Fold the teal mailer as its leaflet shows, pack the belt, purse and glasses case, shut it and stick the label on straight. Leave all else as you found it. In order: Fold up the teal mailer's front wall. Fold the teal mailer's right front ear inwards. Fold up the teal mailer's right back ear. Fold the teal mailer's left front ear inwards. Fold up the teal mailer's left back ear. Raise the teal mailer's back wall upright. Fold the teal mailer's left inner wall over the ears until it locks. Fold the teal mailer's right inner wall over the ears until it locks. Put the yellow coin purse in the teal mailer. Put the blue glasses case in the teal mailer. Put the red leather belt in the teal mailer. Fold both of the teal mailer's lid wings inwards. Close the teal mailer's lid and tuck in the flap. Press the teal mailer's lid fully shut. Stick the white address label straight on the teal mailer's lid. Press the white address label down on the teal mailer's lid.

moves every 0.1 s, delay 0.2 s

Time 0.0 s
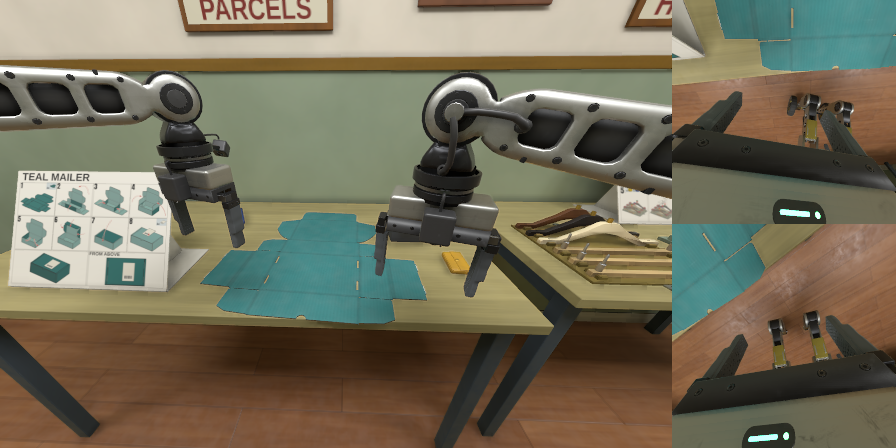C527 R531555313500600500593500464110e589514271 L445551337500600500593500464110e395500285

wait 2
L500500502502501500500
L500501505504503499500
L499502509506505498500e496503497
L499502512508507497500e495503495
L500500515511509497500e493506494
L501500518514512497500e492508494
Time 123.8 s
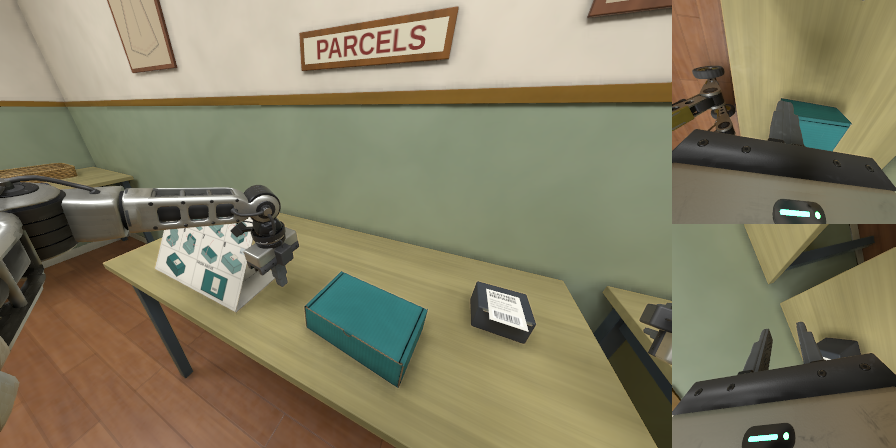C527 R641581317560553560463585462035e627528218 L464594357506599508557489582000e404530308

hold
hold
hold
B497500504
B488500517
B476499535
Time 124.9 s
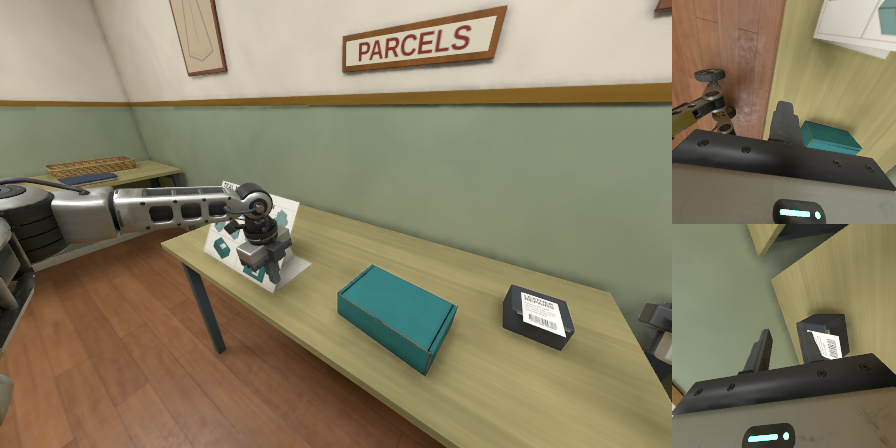C527 R640581318560553560463585462035e626528220 L463594357506599508557490582000e401530303

B477499535
B489500517
R502502501 L502501502
R502501499
R501501499
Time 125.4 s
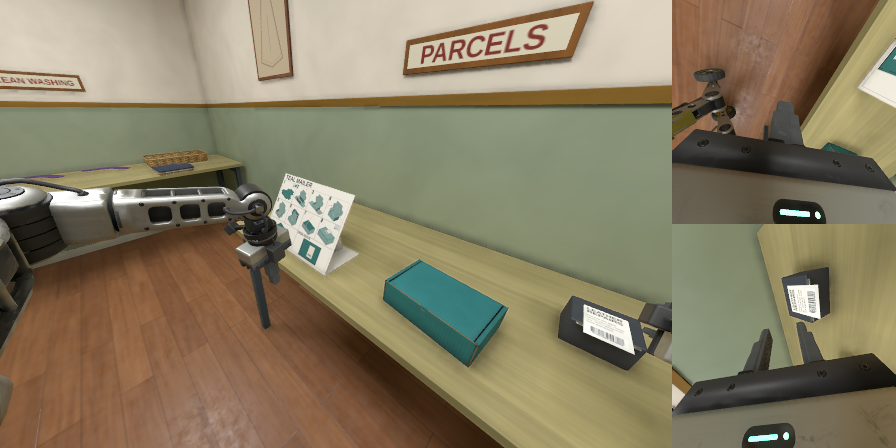C527 R640581317560553560463585462035e627528219 L463594357506599509557489581000e404530308

hold
hold
hold
hold
R500503500 L500503500
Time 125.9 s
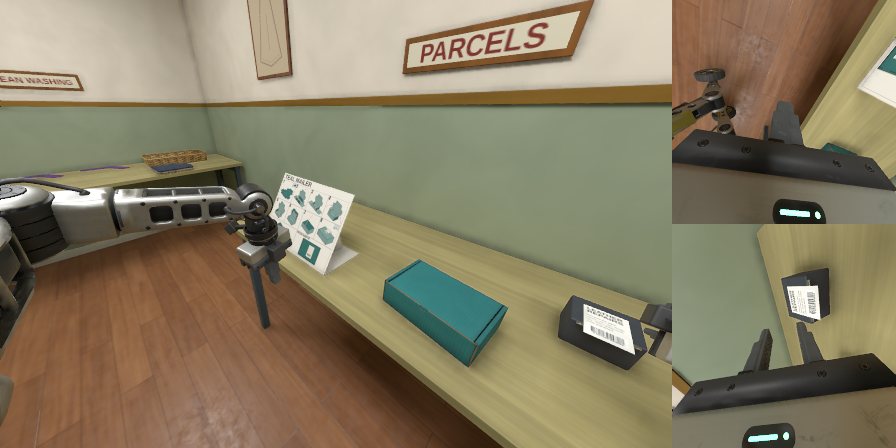C527 R641581317560553560463585462035e627528218 L463594357506599508557490582000e404530308

R500509500e500509500 L500510500e500509500
R500517500e500517500 L500518500e500517500
R500524500e500522501 L500523500e500522500
R500524500e500522501 L500524500e500522500
R500522500e500521500 L500522500e500521500
R500520500e500520500 L500520500e500520500
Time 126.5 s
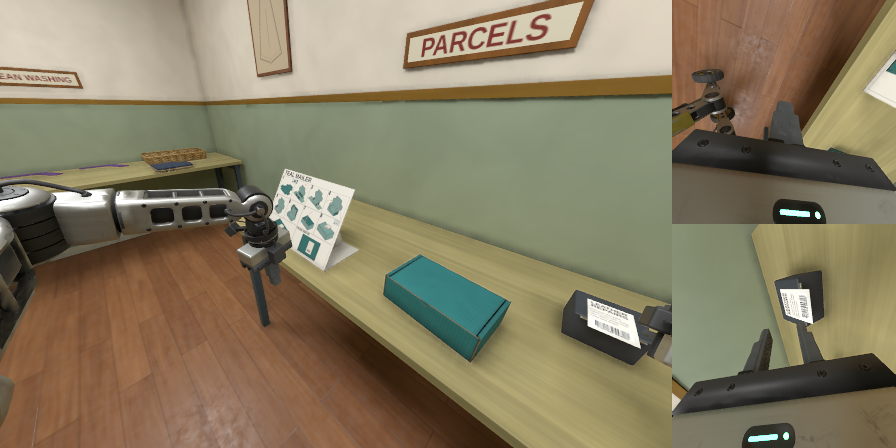C527 R641583317560553560463585462035e627530219 L463596358506599508557490581000e404531308

R500519500e500520500 L500518500e500520500
R500519500e500520500 L500519500e500520500
R500517500e500519499 L500518500e500519500
R500512500e500516498 L500512500e500516499
hold
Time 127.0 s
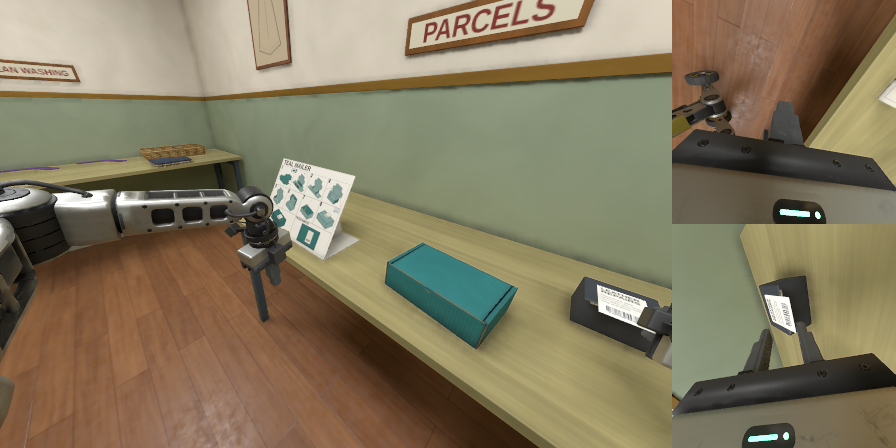C527 R641583317560553560463585462035e627529219 L463596358506599509557490581000e404530308

hold
hold
hold
hold
R507514515500500500497
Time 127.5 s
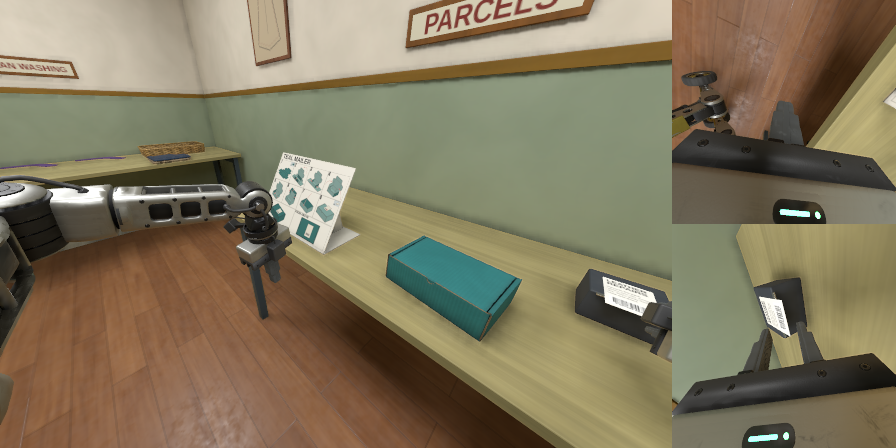C527 R641580317560553560463585462035e627527218 L463593358506599508557490582000e404529308

R514526528
R516521527
R515507519
R513499513
R511497510500500500494
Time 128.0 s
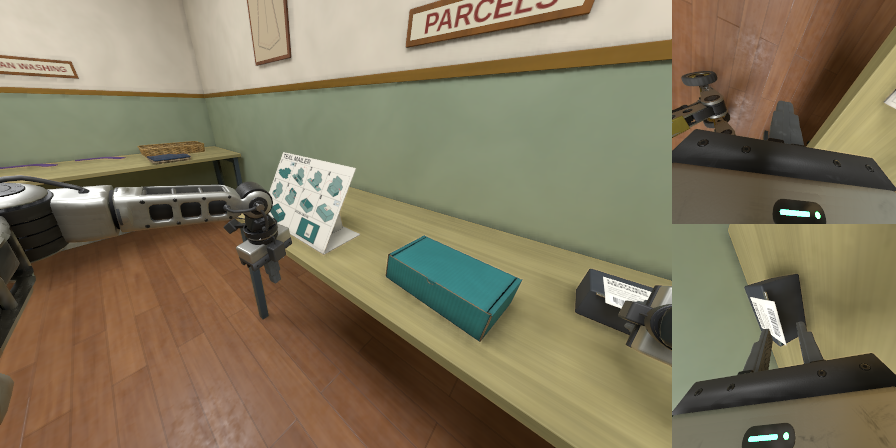C527 R646588327560553560463585462035e625530229 L463594357506599508557490582000e404529308

R506496506
R502495503
hold
hold
hold
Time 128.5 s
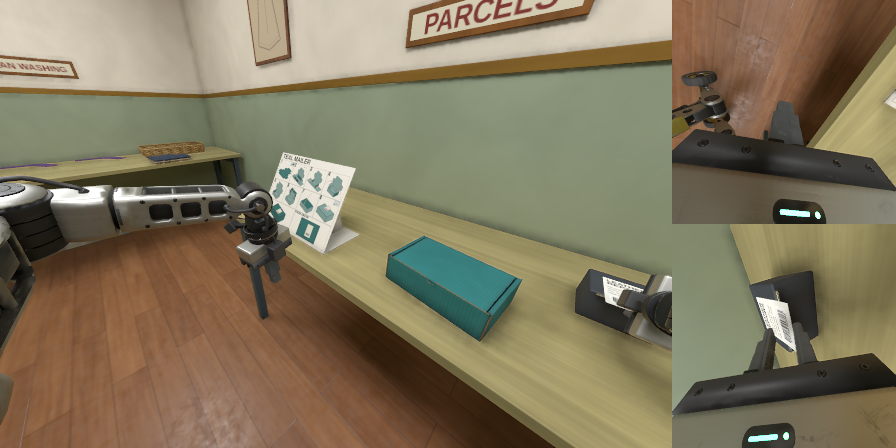C527 R650586331560553560463585462026e624529231 L463594358506599508557490581000e404529308

R500500500500500500474
hold
R500499500
hold
hold
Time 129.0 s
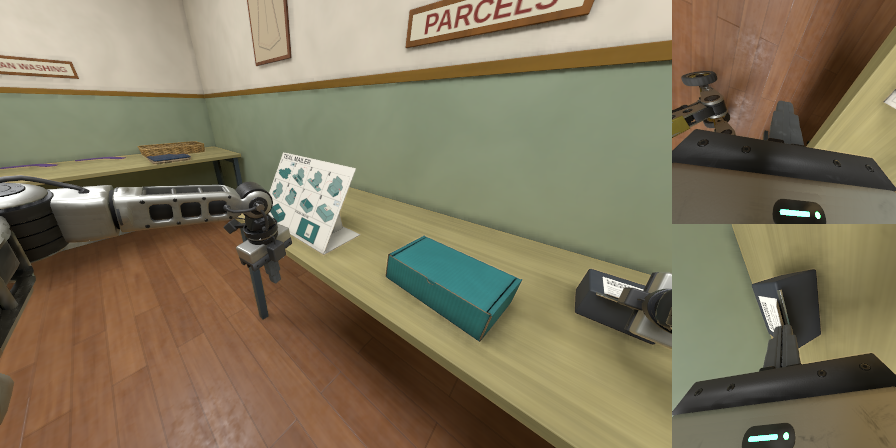C527 R650585331560553561463585463000e624529231 L463594358506599508557490581000e404529308

hold
R499490498
R498468498e501485491
R495454498e500479491
R490456501e498480495
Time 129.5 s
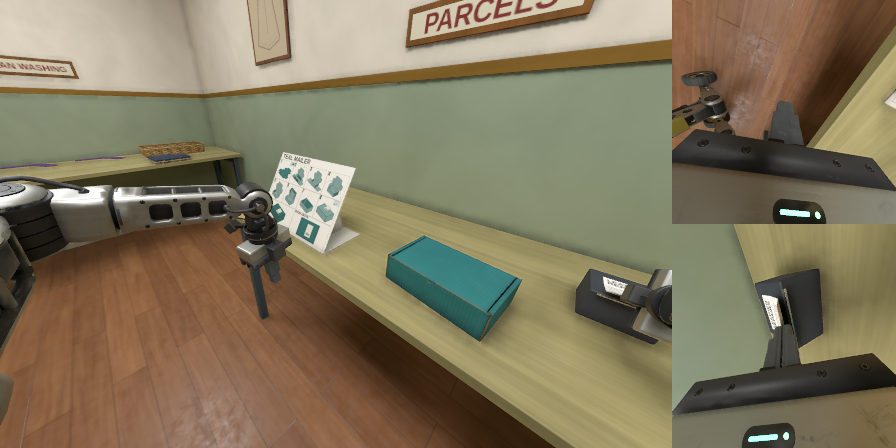C527 R650579331560553560463585462000e624527229 L463594357506599508557490582000e404529308

R482467506
R472475511500502500500 L500500500
R462484515500503500500
R456493518500503500500
R453498519500502500500e483491534
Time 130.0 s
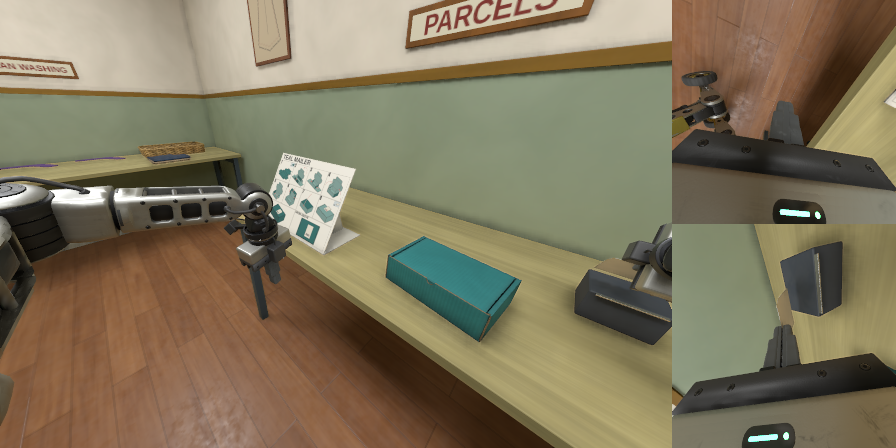C527 R640563334561553559462585463000e623519231 L463594358506599508557490581000e404529308

R452499519500502500500e480491535
R452500519500503500500e477494536
R452502519500503500500e474497536
R452502519500502500500e471497535
R451501519500502500500e469500534
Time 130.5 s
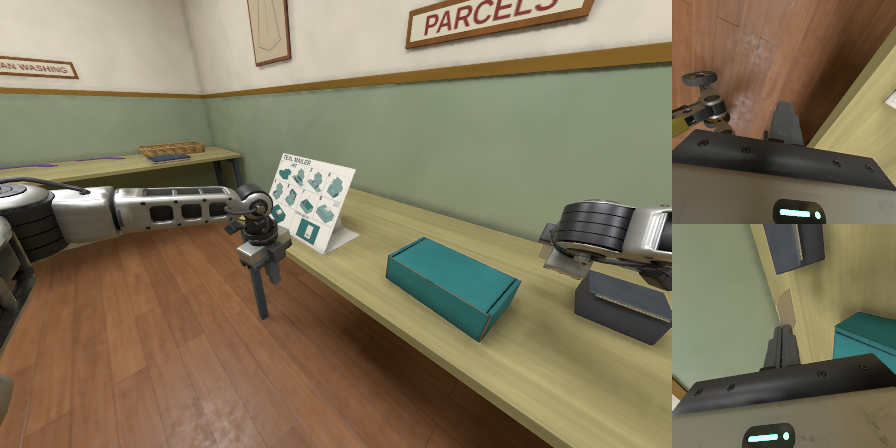C527 R611562345564553556460585465000e610515253 L463594357506599508557490582000e404529308

R452501519500502500500e466502533
R452502519500502500500
R452501519500503500500
R452501519
R463501514500501500500
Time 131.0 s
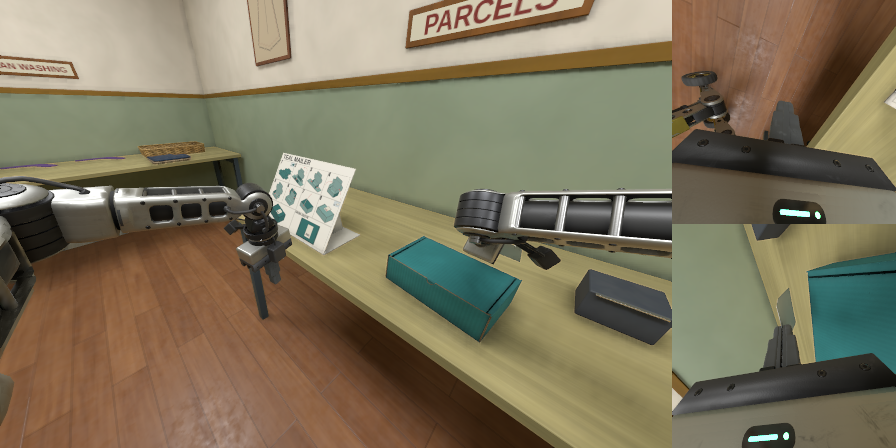C527 R584562356566553553458585467000e590516271 L463594358506599509557490582000e404529308

R483500507
hold
R501500500500500500500
hold
hold
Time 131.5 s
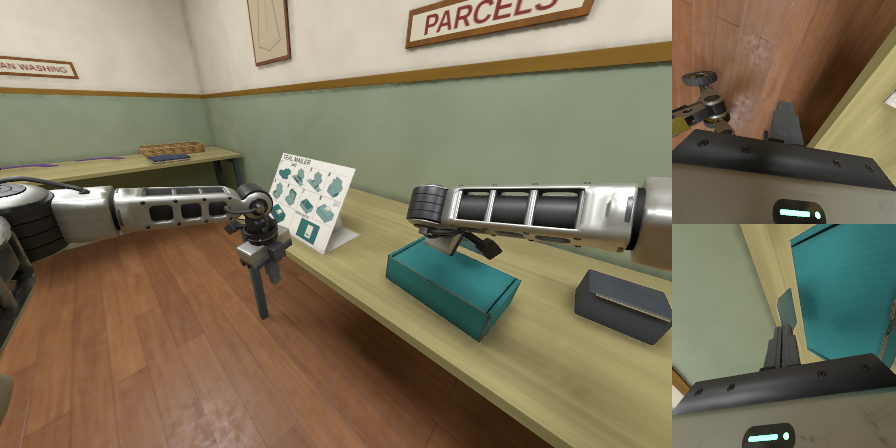C527 R574563360567553552458585468000e581518276 L463594358506599509557490581000e404529308

R497514497
R495526495
R493524494
R492515493
R492512494
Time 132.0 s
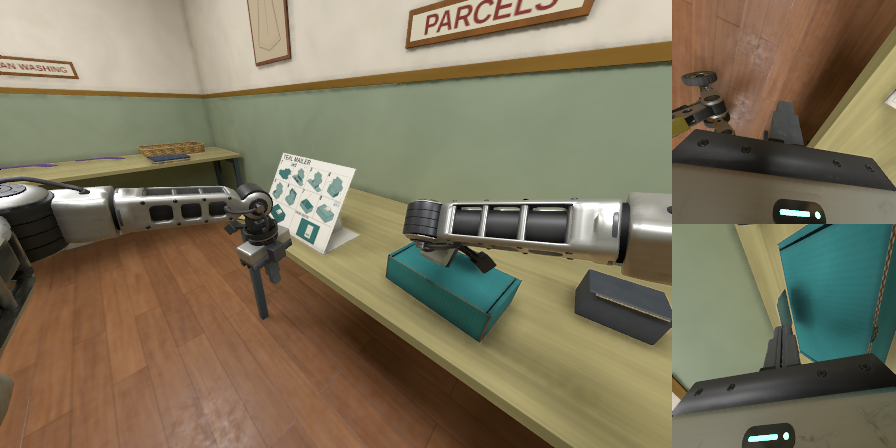C527 R572571358567553552458585468000e581521277 L463594357506599508557490582000e404529308

R494513496
R494516495
R493518494
R493519495
R495517497
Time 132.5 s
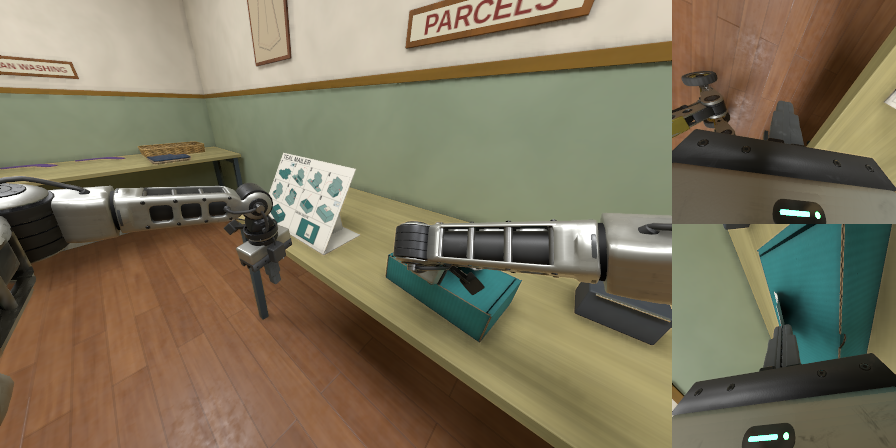C527 R568579355567553552458585468000e579525278 L463594358506599508557490582000e404529308

R498513498
R499510498
R499505499
R499502500500500500514
R500500501
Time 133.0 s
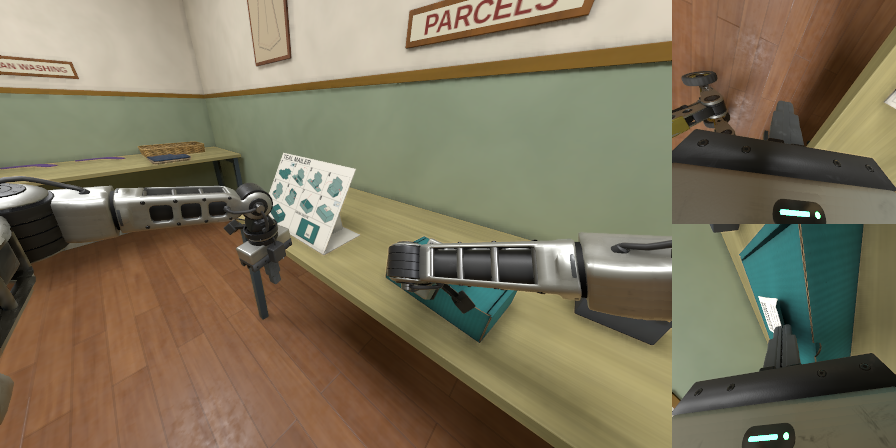C527 R567585354567553552458585468000e578528279 L463594358506599508557490582000e404529308

R501498501
R502495501
R501495500
R495497496
R488498491
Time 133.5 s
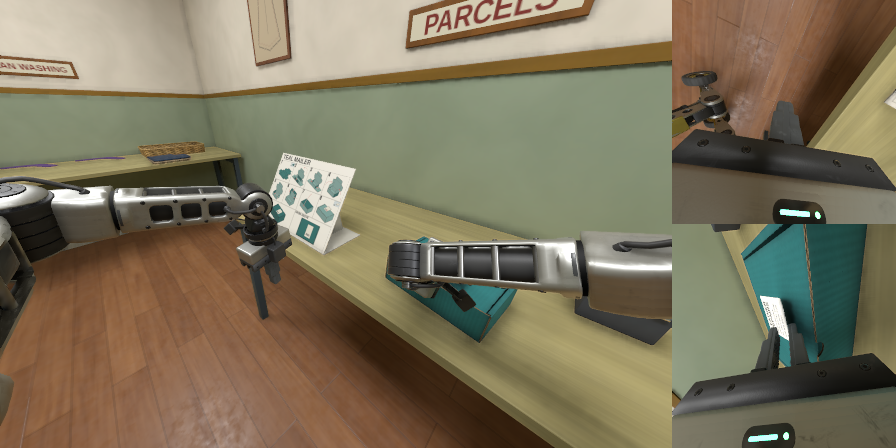C527 R567584354567553552458585468014e579528279 L463594358506599508557490582000e404529308

R480496485
R477493483
R485495489
hold
hold
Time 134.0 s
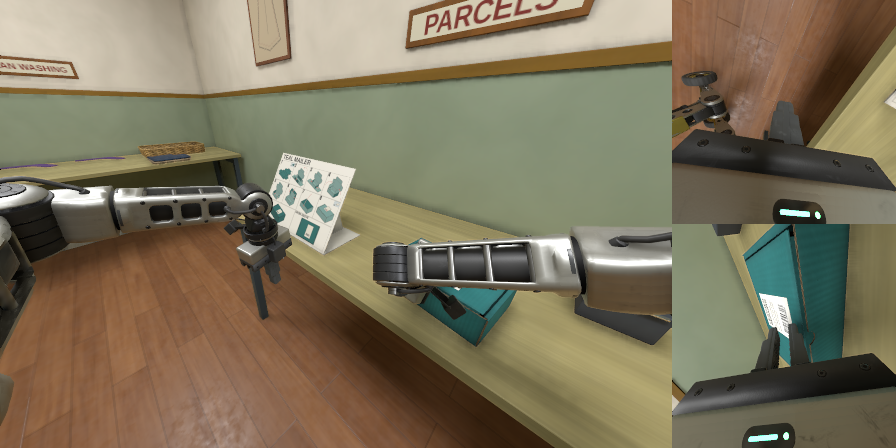C527 R558581347567553552458585468014e576526280 L463594358506599508557490582000e404529308

R505498503496501505486
R510496507493501509500
R515501511493500510500
R515509512493500509500
R511515509496500505500
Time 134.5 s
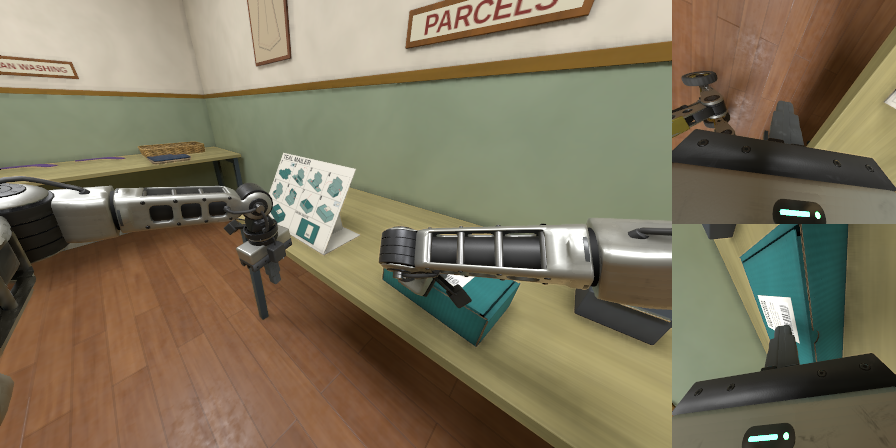C527 R561580349563562548451579463000e578525279 L463594358506599508557490581000e404529308

R507517504499500502500
R503514502
R501509501
R499503500
R499501499
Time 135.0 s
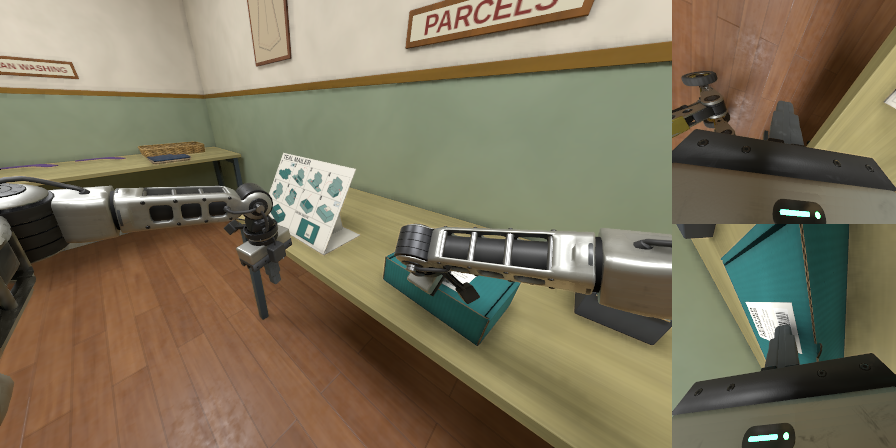C527 R566587353558568544446573459000e581529278 L463594358506599509557490581000e404529308

R499497499
R502492501
R515491511
R526494520
R521503516
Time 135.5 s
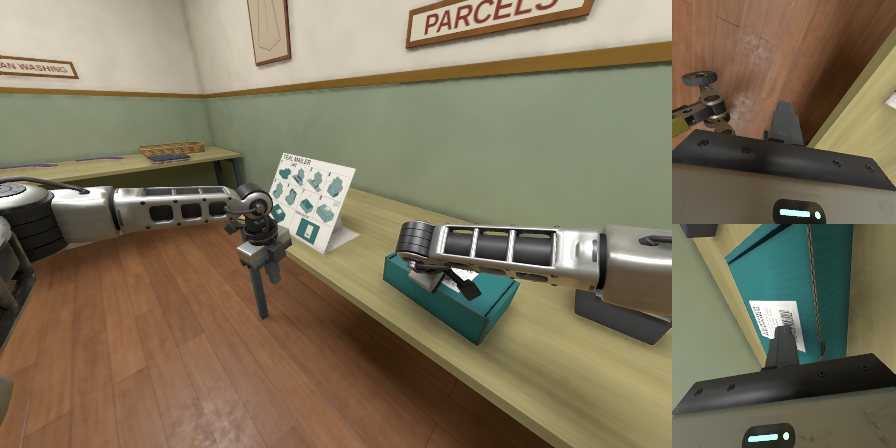C527 R567585353558568544446573459000e582528278 L463594358506599508557490582000e404529308

R509510507
R502510502
R500506501
R500503500
R500501500
